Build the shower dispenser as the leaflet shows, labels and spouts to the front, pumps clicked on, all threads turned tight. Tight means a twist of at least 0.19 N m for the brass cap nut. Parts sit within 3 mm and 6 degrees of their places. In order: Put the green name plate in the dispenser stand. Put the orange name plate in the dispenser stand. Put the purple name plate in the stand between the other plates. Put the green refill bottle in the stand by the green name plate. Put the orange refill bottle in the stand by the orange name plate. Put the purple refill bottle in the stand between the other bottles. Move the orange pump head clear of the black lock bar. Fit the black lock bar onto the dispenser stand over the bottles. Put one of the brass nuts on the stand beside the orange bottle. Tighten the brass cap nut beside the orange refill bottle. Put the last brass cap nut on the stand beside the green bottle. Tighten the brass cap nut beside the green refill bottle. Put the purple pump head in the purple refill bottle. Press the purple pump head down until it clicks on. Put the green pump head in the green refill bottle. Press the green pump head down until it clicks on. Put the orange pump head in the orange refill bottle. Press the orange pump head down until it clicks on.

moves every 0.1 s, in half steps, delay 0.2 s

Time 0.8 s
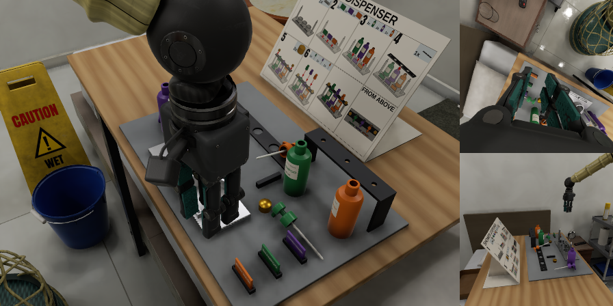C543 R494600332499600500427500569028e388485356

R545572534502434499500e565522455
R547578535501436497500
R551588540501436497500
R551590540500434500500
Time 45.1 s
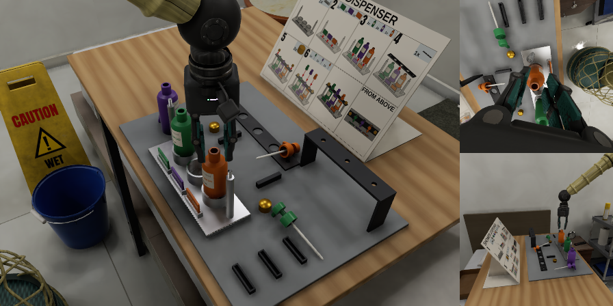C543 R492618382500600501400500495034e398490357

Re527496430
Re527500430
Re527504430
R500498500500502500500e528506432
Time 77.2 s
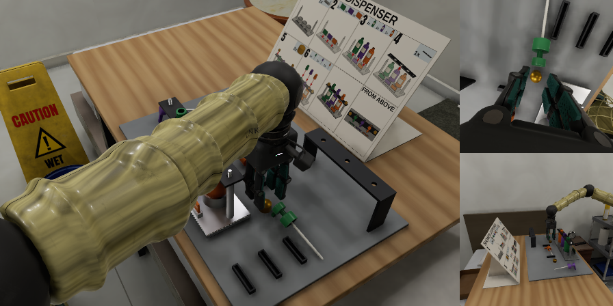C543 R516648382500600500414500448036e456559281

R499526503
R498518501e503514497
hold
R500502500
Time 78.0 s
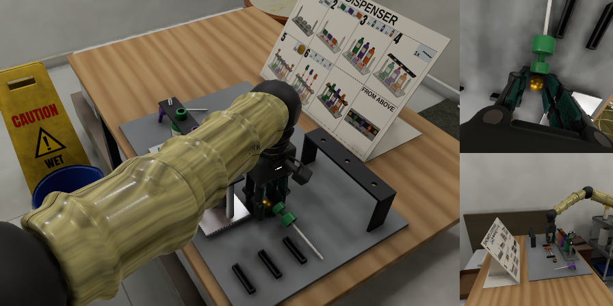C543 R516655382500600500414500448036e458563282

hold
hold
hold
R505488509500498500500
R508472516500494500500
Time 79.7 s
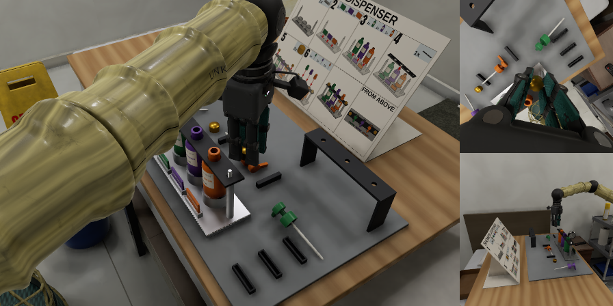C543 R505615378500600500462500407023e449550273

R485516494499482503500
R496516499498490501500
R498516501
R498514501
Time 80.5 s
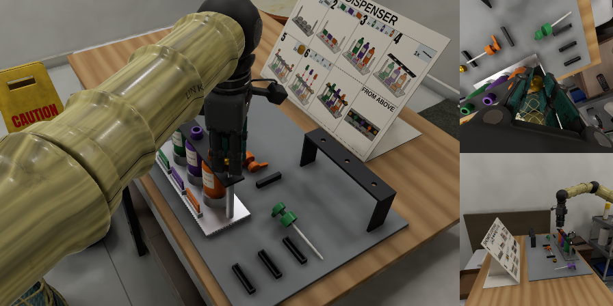C543 R498618374500600500480500402023e447552266

R500504500
R500508500
R501510502
R499508503
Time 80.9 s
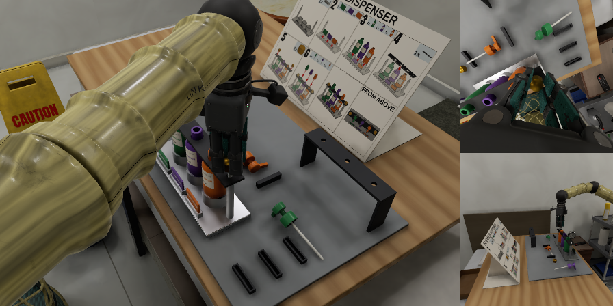C543 R499619375500600500480500402023e447552266

R498506501
R500506500
R500506500
R499508503
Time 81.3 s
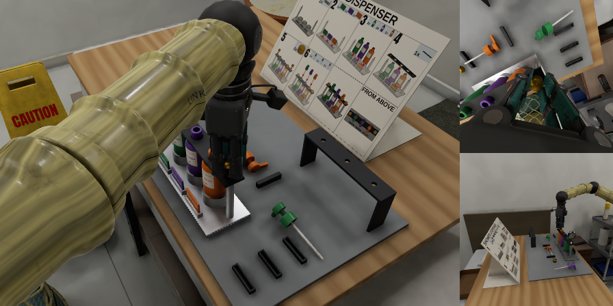C543 R499621375500600500480500402023e447552266

R499506503
R498504501
hold
hold
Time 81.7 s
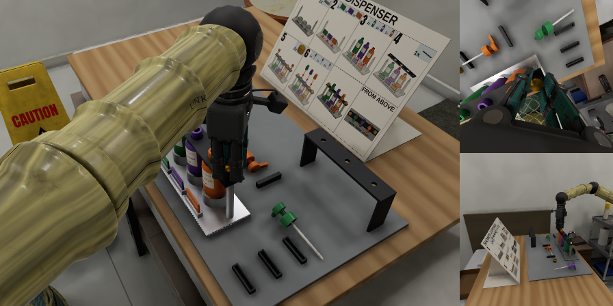C543 R499622375500600500480500402023e447553267

R499502503500544500500e500500500
R499502503500588500500
R499502503502604499500
R498502501500606500500e491476505
R498502501500606500500
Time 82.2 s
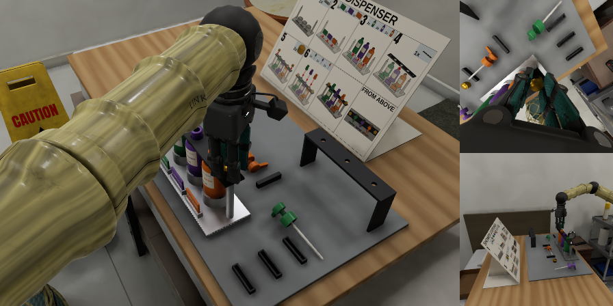C543 R499623375499600500451500413023e447552267

R498502501500606500500e492476507
R499502503500606500500
R499500503500606500500e489472512
R499500503500606500500
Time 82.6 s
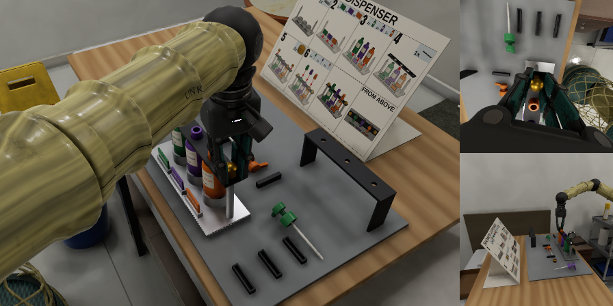C543 R499623375499600500404500474023e445546268

R499500503500606500500e489470512
R499500503500606500500
R499500503500604500500e487466517
R499500503500606500500e485466520
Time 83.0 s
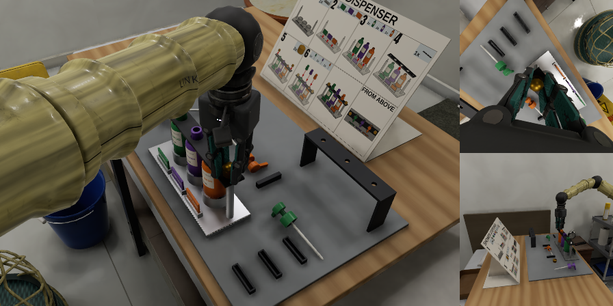C543 R499623375500600500413499550023e443539271

R499500503500608500500e485464520
R499500503500610500500
R499500503500610500500e482458527
R499500503500608500500
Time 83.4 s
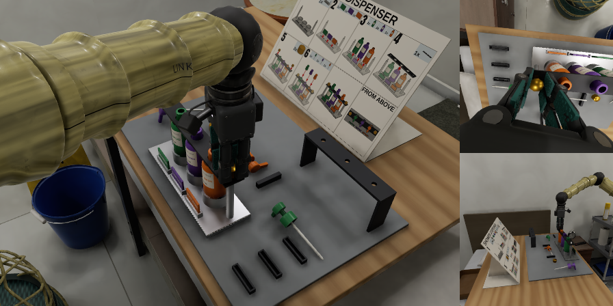C543 R499623375500600500476500597023e440532275

R499500503500610500500e479458532
R499500503500610500500
R499500503500608500500e476454542
R499500503500608500500
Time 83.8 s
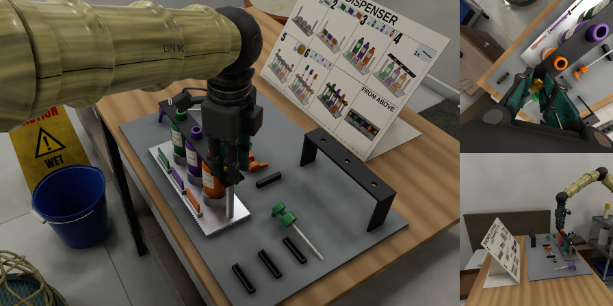C543 R499623375500600500555500583023e435522282

R499500503500610500500e472452549
R499500503500610500500
R499500503500610500500e470454561
R499498503500588500500
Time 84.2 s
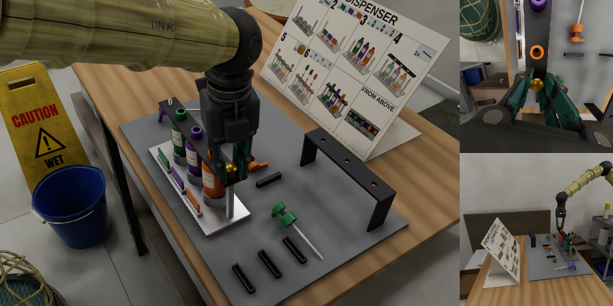C543 R499623375500600500599500517023e430512291

R499498503500546500500
hold
hold
R499500503500500500510
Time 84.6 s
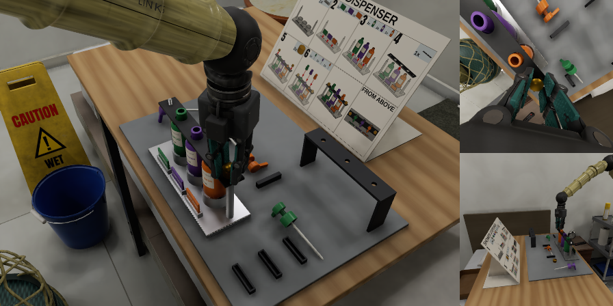C543 R499623375500600500590500457023e424504302

hold
hold
hold
R500498500500494500500
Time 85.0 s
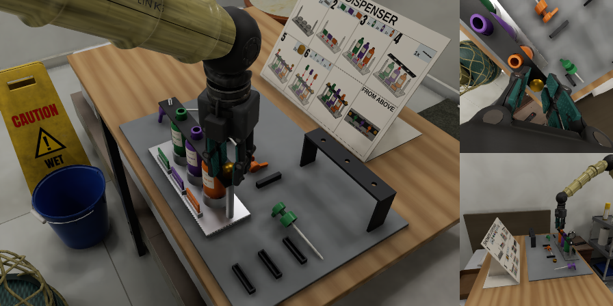C543 R499623375500600500590500456033e424504302

R500498500500458500500e515520470
R498500501500418500500e528538444
R499502498500398500500e532548439
R502502499500394500500
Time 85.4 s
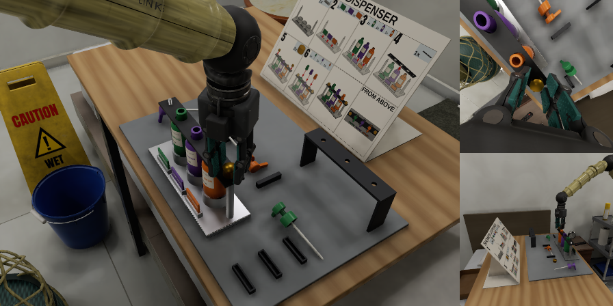C543 R498623375500600500595500468033e425506300

R501500502500392500500e529550448
R498500501500392500500e530552450
R499500498500392500500e527550455
R500500500500394500500e523546463
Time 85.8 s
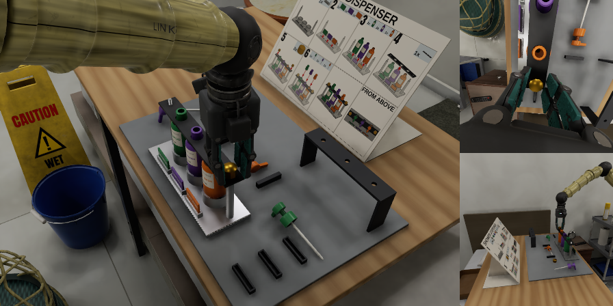C543 R499623375500600500590500544033e432516288

R499500503500394500500e523546467
R499500503500392500500
R500500500500392500500e518542473
R500502500498394501500e519544475
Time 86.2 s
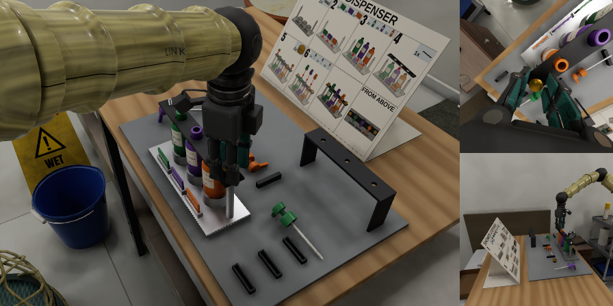C543 R498623375500600500530500595033e437526279

R500502500500394500500
R498500501500392500500e515536480
R498500501500392500500
R499500503500392500500e514536485
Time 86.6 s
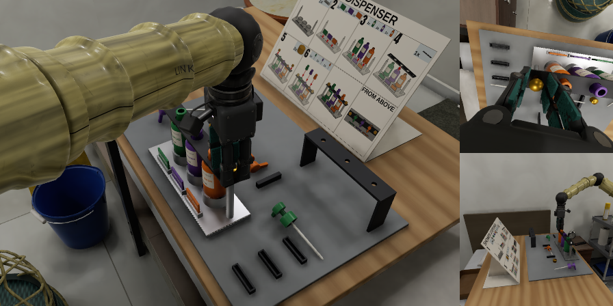C543 R499623375500600500452500588033e441535274

R500500500500392500500
R500500500500394500500e512534485
R498498501500392500500
R499500503500394500500e511530490
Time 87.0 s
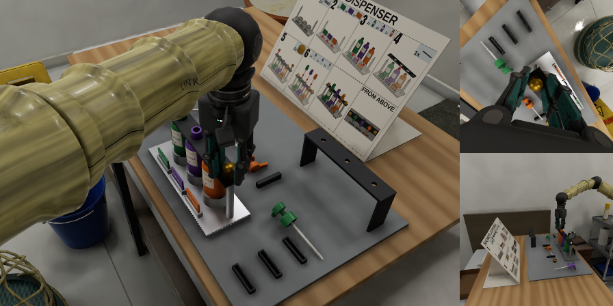C543 R499623375499600500403499526033e444542270

R501500502500392500500
R500502500500394500500e510528491
R498500501500394500500
R498500501500396500500e508526493
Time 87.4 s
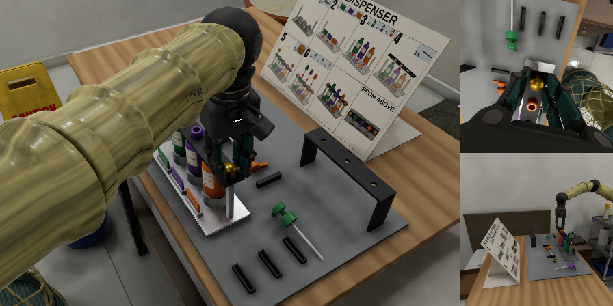C543 R499623375500600500414500449033e446548268

R500498500500398500500
R500500500500398500500e508526493
R499500503500396500500
R498502501500398500500e507524496
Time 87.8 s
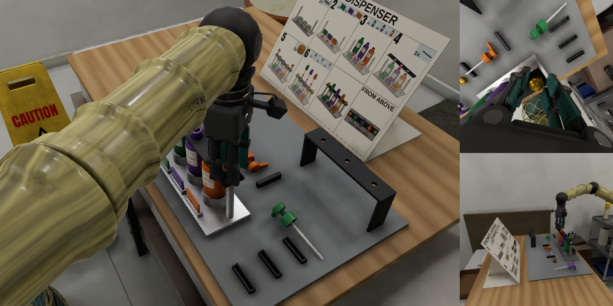C543 R499623375499600500475500403033e448554266

R499500503500398500500
R500500500500398500500e507522496
R500498500500420500478
R500500500500460500500
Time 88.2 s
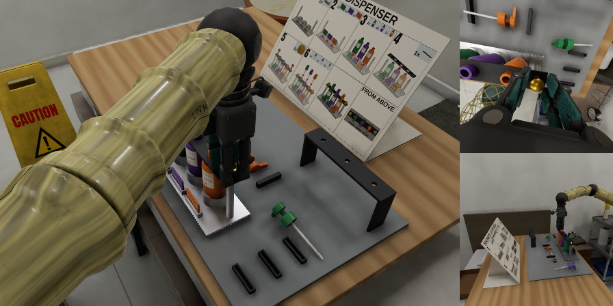C543 R498623375500600500550500413033e449559265

hold
hold
R499500503500524500500
R499500503500564500500e497490503
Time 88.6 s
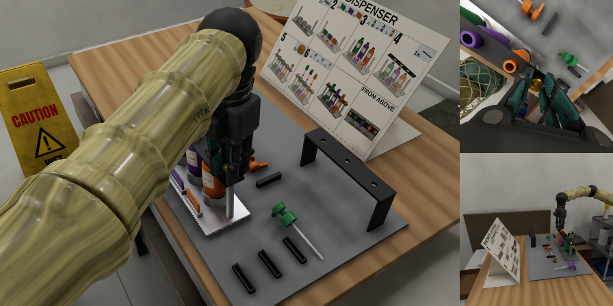C543 R499623375500600500578500437023e450560265

R499500503500592500500
R498500501500602500500e494484502
R498500501500604500500
R498500501500604500500e495480504
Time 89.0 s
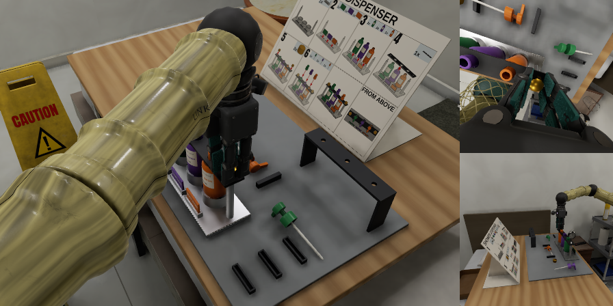C543 R499623375500600500547500412022e449558265

R499500503500602500500
R499500503500602500500e494478506
R499500503500604500500
R499500503500606500500e492478507
